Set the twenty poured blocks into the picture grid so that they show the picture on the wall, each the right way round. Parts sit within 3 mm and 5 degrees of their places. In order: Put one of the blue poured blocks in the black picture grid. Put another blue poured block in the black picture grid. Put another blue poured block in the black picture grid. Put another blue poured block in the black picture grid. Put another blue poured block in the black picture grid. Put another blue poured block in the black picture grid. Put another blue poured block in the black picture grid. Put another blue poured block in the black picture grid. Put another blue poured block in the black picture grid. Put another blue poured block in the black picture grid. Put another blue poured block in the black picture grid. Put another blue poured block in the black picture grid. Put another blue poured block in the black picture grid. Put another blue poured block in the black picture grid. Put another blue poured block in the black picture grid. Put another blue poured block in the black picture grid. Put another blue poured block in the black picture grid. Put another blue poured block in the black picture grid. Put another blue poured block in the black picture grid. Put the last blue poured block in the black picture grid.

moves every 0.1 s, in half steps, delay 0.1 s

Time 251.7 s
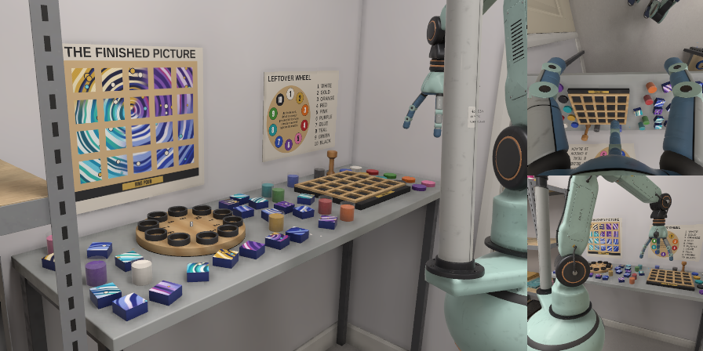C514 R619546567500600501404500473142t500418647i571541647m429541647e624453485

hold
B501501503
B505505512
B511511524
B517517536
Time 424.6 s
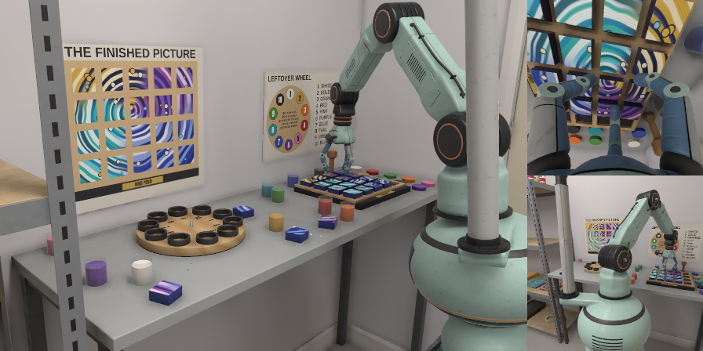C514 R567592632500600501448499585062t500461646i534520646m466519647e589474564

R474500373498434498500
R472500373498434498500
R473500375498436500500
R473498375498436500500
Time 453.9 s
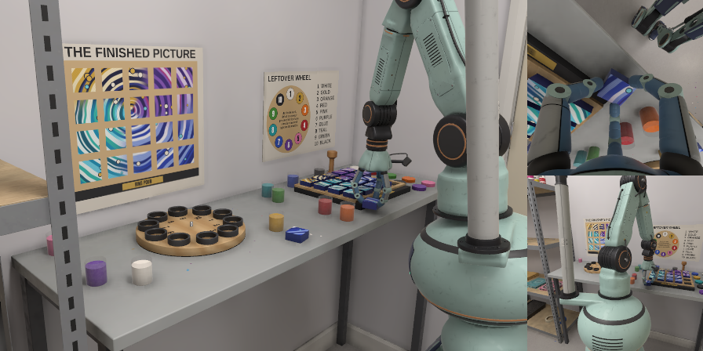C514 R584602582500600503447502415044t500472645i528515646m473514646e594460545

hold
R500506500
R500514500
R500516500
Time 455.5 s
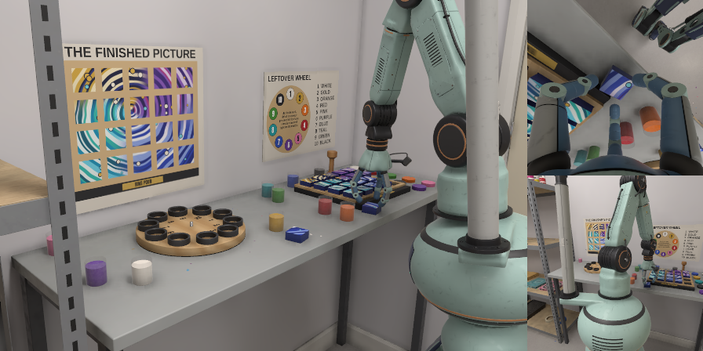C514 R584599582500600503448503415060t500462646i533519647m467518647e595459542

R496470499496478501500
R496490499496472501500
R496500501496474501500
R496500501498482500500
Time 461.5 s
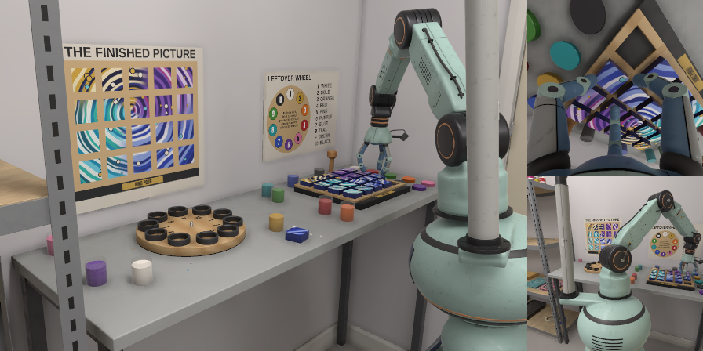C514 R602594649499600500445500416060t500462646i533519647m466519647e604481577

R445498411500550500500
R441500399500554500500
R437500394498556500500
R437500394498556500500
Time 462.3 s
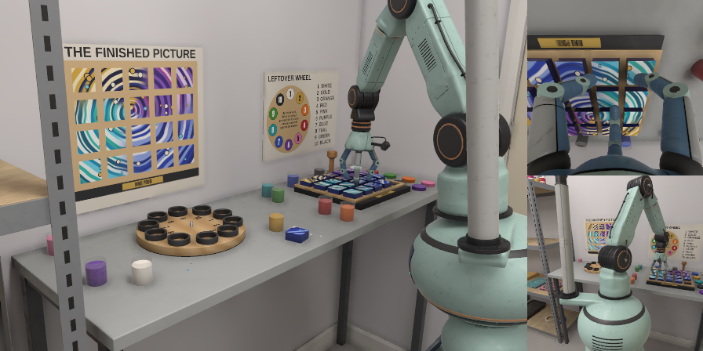C514 R575593605500600501401500484061t500462646i533519647m466519647e592463549

R436500394498556500500
R436500396498556500500
R436500394498556500500
R436500394498556500500
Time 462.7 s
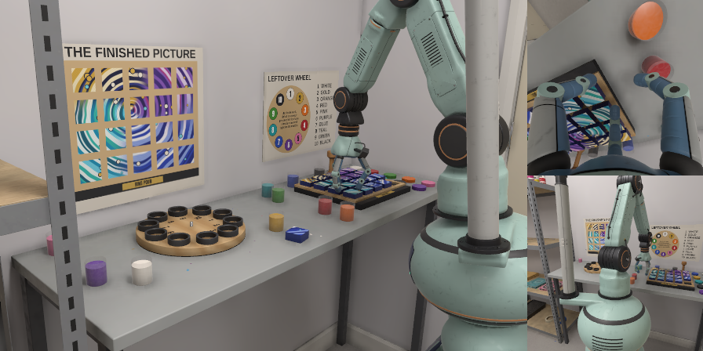C514 R561593582500600501403500526061t500462646i534519647m466519647e589459538

R436500394498558500500
R436500396498556500500
R436500396498556502500
R434500396498556502500
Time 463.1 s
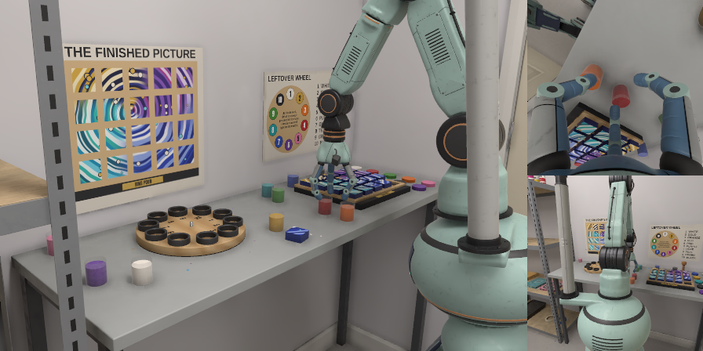C514 R547593558501600501423500563061t500462646i534519647m466519647e586458529

R434500394498556500500
R436500396498556500500
R440500405498552502500
R450504420498546502500
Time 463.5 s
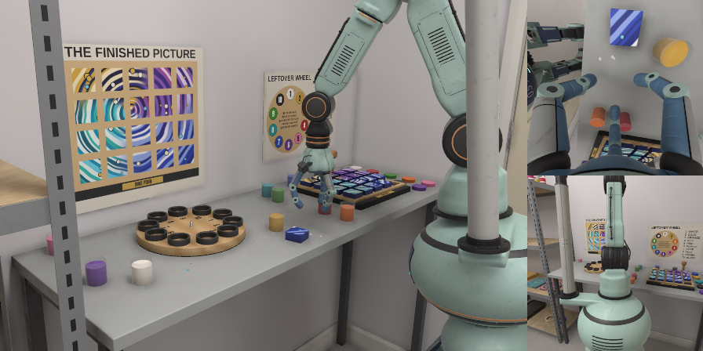C514 R534593536500600501456499590061t500462646i534519647m466519647e580459522

R463510444498534500500
R475516466498522500500
R487512484
hold
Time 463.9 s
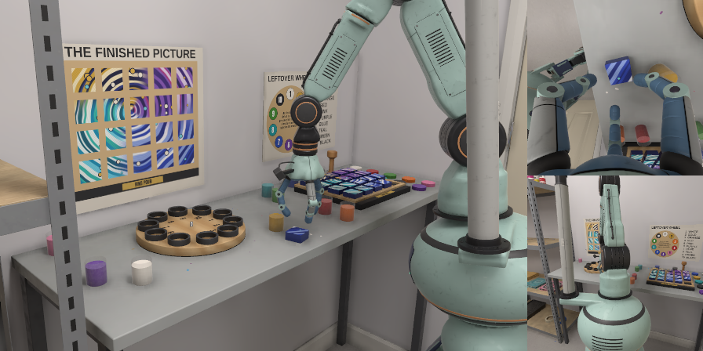C514 R527595525500600501477500597061t500462646i534519647m466519647e575461520

hold
hold
R492500499500502500500
R486500501
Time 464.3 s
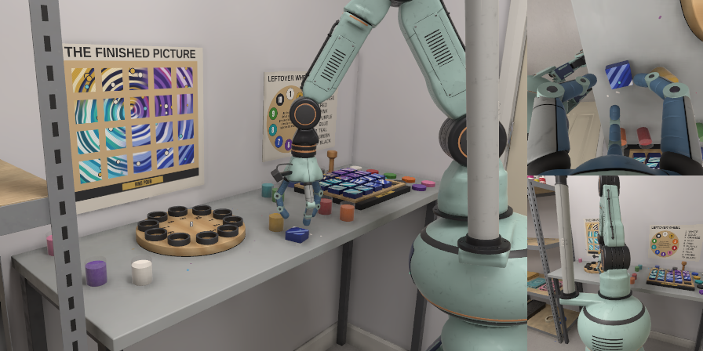C514 R527595524500600500477500597061t500462646i534519647m466519647e575461520

R488500500
hold
hold
hold
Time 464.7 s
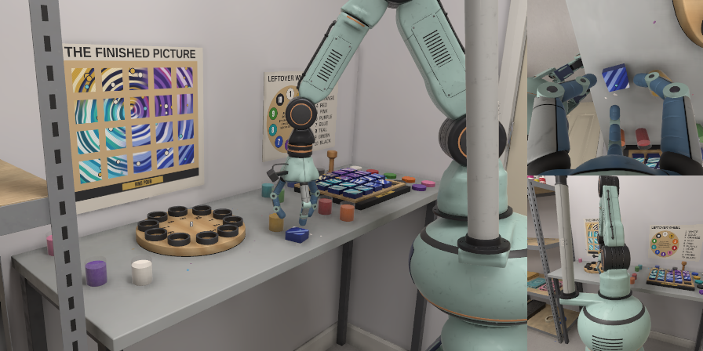C514 R524595524500600500478500597061t500462646i534519647m466519647e574461520

R502520500
R502538500500498500500
R500544500
R500538500t500505500i495497500m505497500
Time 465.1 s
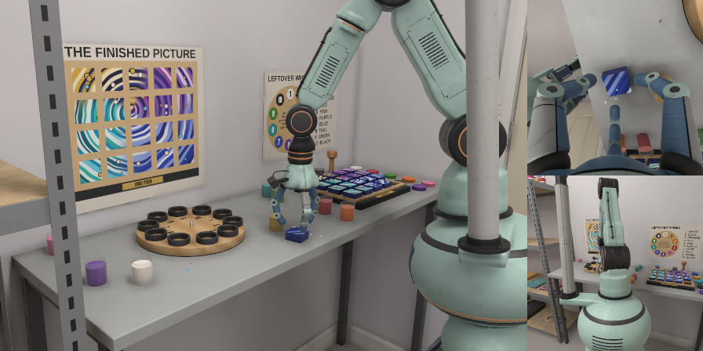C514 R524602524500600500477500597061t500462646i534519647m466519647e569464520

R502526500t500511500i490494500m510494500
R500514500t500503501i499499500m502499500
Rt500503499i495497498m506497498
R500502500t500504498i493496497m507496497
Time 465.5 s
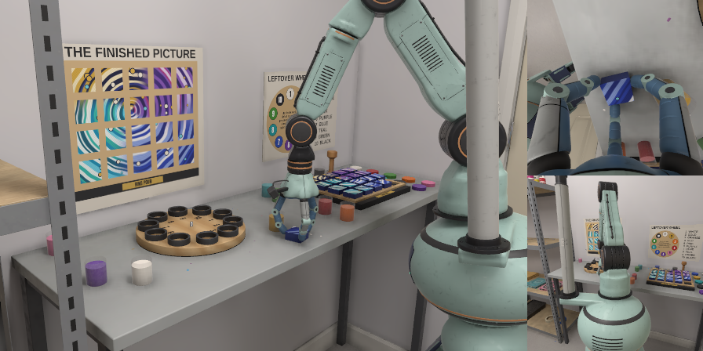C514 R525605524500600500477500597051t500467647i529517646m471517647e566466521

Rt500506498i492495498m508496498
hold
R500496500m506496499
R500482500
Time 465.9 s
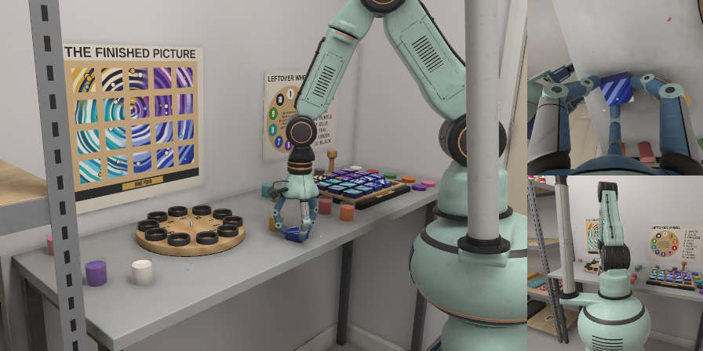C514 R525605524500600500477500597049t500467646i528516646m472516646e566466521

R502464502500502500500
R508442511500506500500
R517430523500510500500
R532448543500520500500
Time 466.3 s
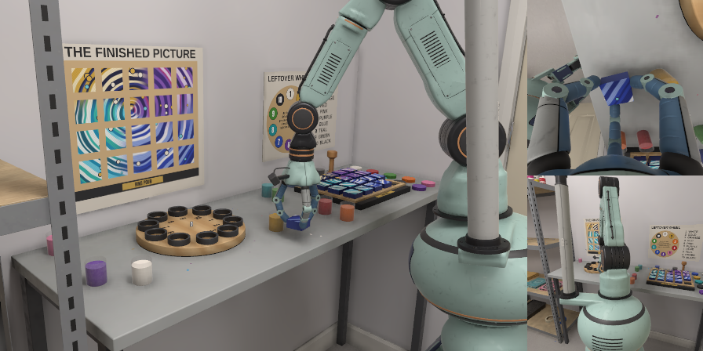C514 R526594527500600500481500598049t500467646i528516646m472516647e576460520

R548472562500532500500
R560490580500538498500
R569498589500540498500
R572500592502540500500
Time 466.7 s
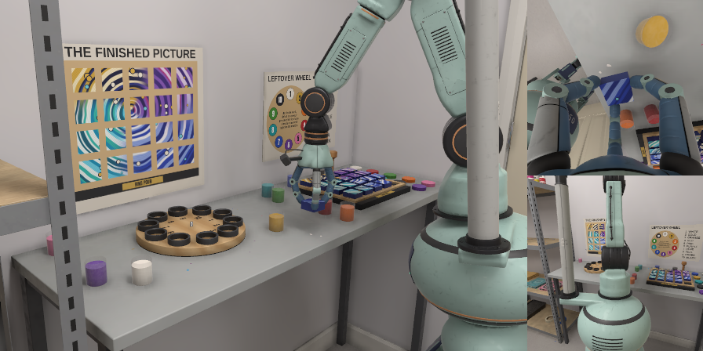C514 R539590543500600499507501600049t500467646i528516646m472516647e586457524

R573500596502542500500
R572500594502542498500
R573502596502542498500
R571502597502540498500
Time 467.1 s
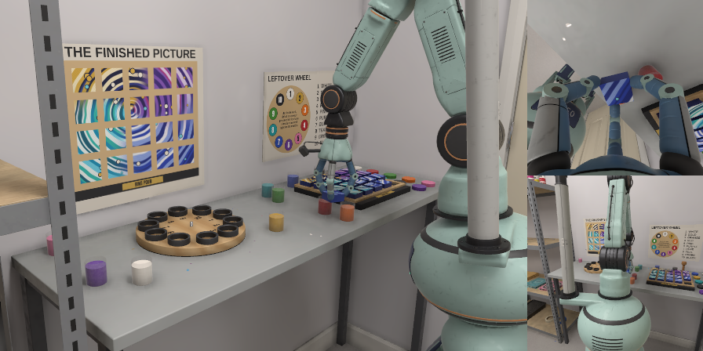C514 R555590564499600499538501593049t500467646i528516646m472516647e591456530

R571500595502540498500
R571500595502540498500
R573502596502542498500
R573502596502542498500
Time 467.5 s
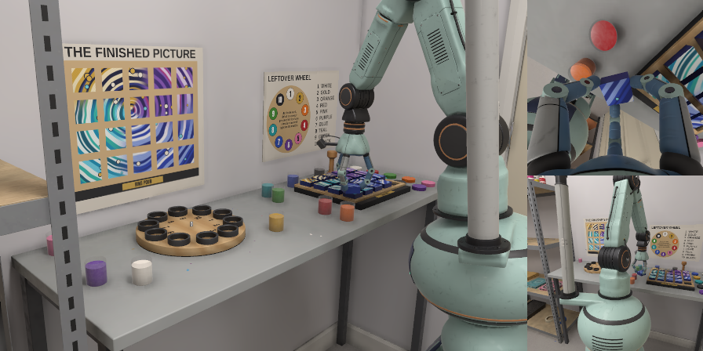C514 R571590584499600499564501577049t500467646i528516646m472516647e594458538

R573502598502542498500i494495498m506495498
R573502598502542498500
R573502598502542498500
R573502598502540498500
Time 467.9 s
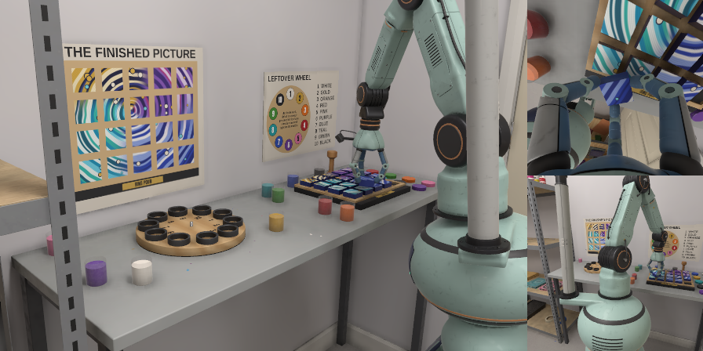C514 R587590605499600499585501553049t500467646i528516646m472515647e598462550

R573502596502540498500
R573502598502542498500
R571502597502542498500
R568502593502540498500
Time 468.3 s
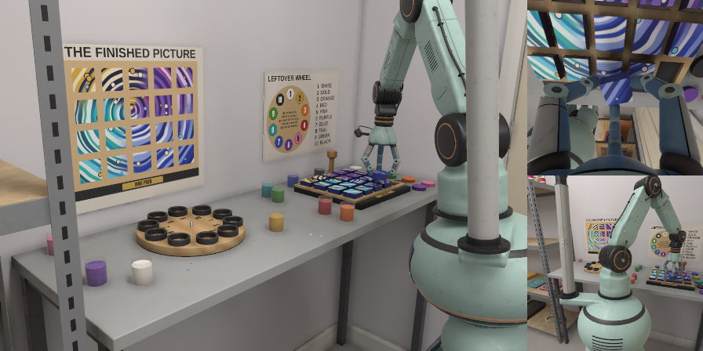C514 R603590626499600499597501525049t500467646i528516646m472515647e604469563

R562504582502538500500
R546512563502530500500
R532520543502520498500
R516526521502510498500
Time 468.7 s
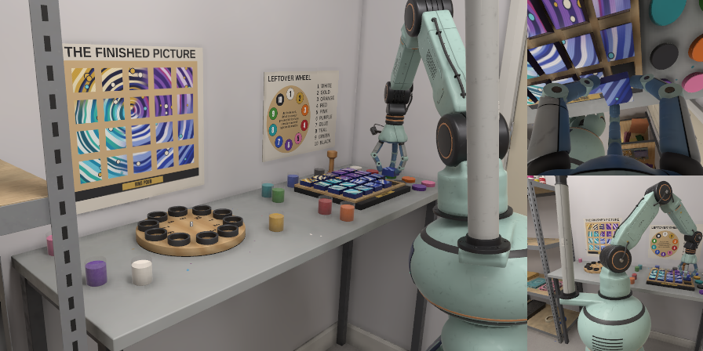C514 R613592640500600499600500502049t500467646i528516646m472515647e609476573

R505526507
R500516502
R500506500502500500500
hold
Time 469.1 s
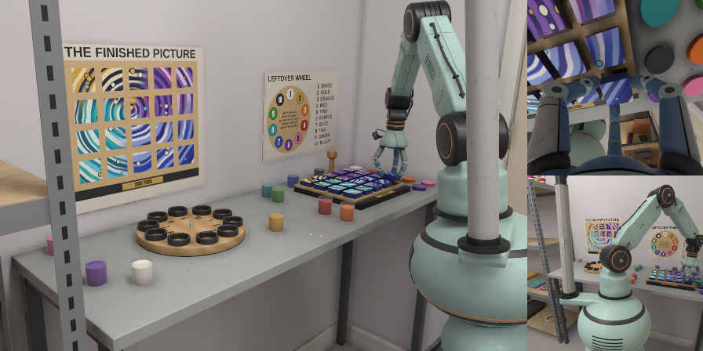C514 R614596641500600500600500501049t500467646i528516646m472515647e609478575

hold
R500506500t500508498i493494498m507494497
R500512500t500512497i488491496m513491495
R498514498t500514496i485490494m515490494
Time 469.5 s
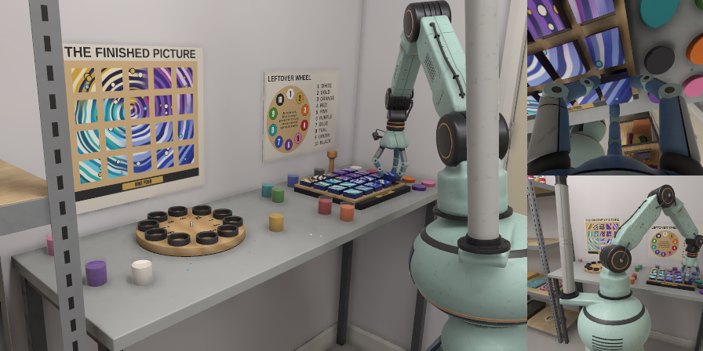C514 R614597641500600500600500501048t500467646i528515646m472515646e609478575

R498514498m515490494
R500514500
R502512500t500511497i489492496m511492496
R500508500t500504499i496497499m504497499
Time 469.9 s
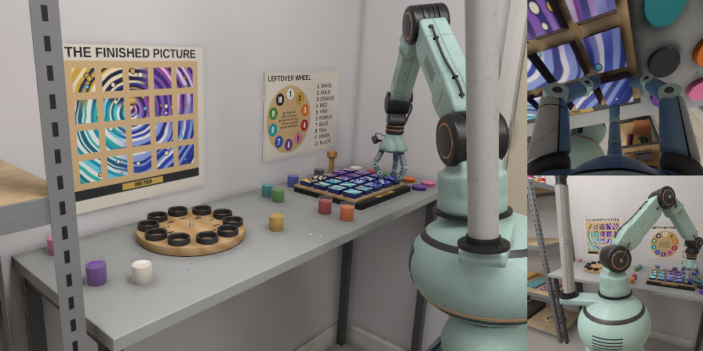C514 R614600641500600500600500501048t500467646i527515646m472515646e609480576

R500504500t500499500i501501500m499501500
R500502500t500497500i503502500m497502500
hold
hold
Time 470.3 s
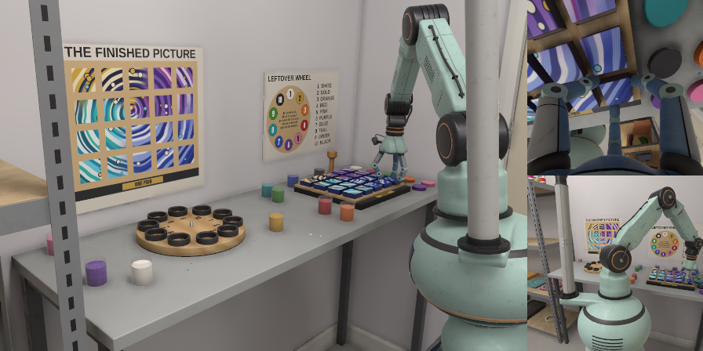C514 R614601641500600500600500501054t500464647i530517646m470517646e609480577

Ri501501500m499501500
R500498500i501501500m499501500
R500482500
R502462500t500494500i506503500m495504500
R509436494t500483500i515509500m485509500
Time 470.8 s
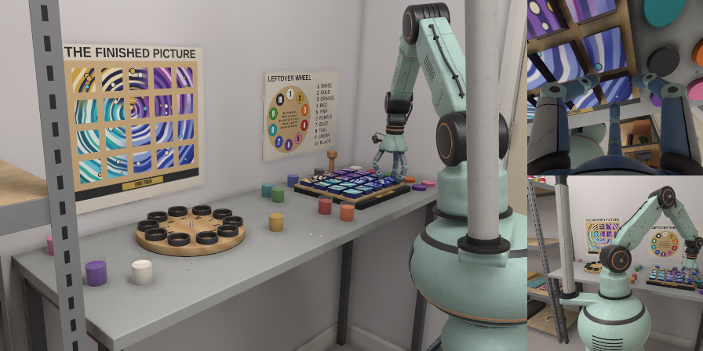C514 R614598641500600500600500501056t500464647i531518646m469518646e609479576

R517414485
R533402467
R548400450498500500500
R562402438
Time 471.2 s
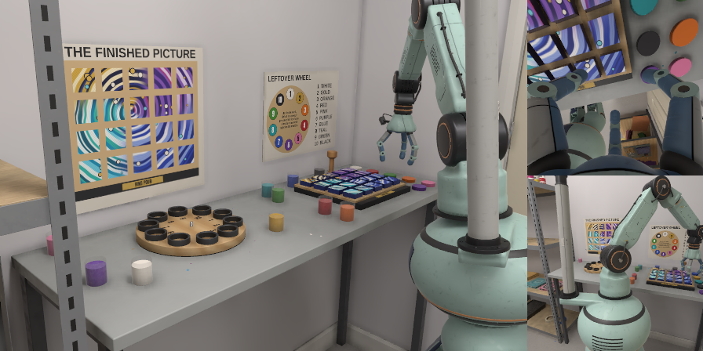C514 R621577634500600501600500501089t500447647i545526646m455526646e612467562

R570412430
R574438427
R572464428
R566486437
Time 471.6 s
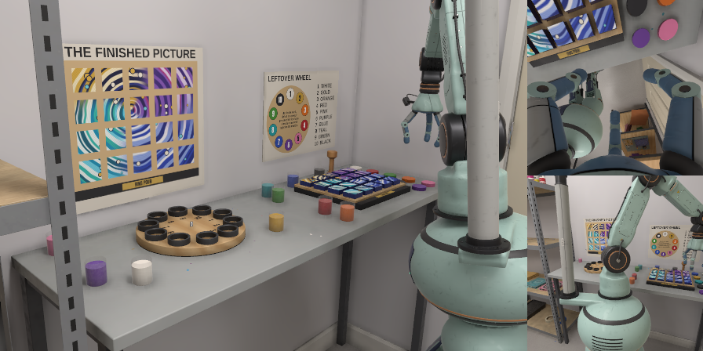C514 R634563621500600501600500501090t500447647i546526646m454526646e615459549

R557496445
R539502460
R524500475
R512500490
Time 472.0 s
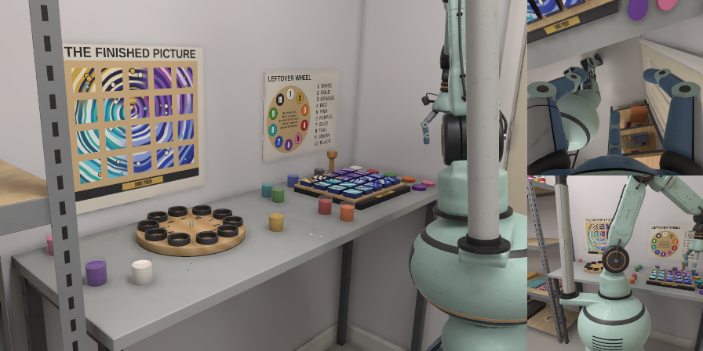C514 R645562610500600500600500501090t500447647i546526646m454526646e617455541

hold
R500502500
hold
hold
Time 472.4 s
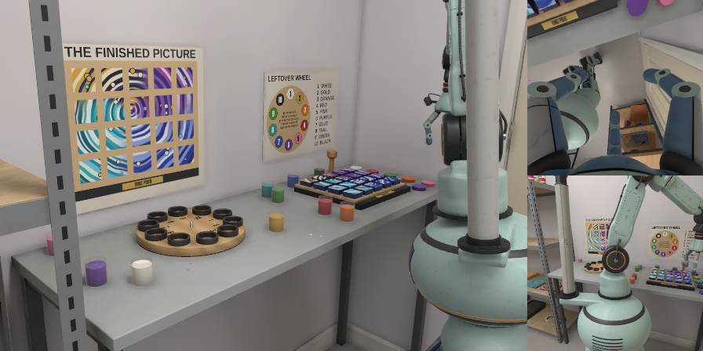C514 R646562610500600500600500501090t500447647i546526646m454526646e617455541

hold
hold
hold
hold
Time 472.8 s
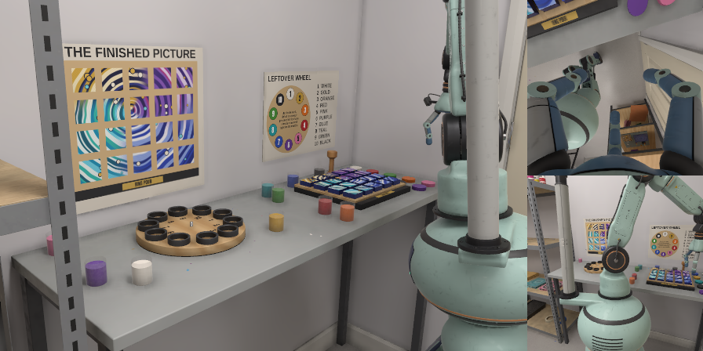C514 R646562610500600500600500501090t500447647i546526646m454526646e617455541

hold
hold
hold
hold
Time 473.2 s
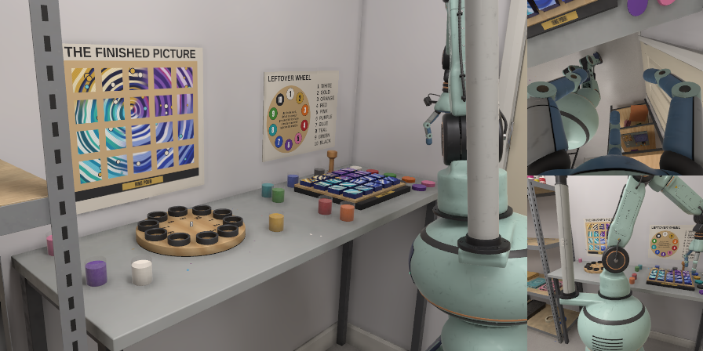C514 R646562610500600500600500501090t500447647i546526646m454526646e617455541

done
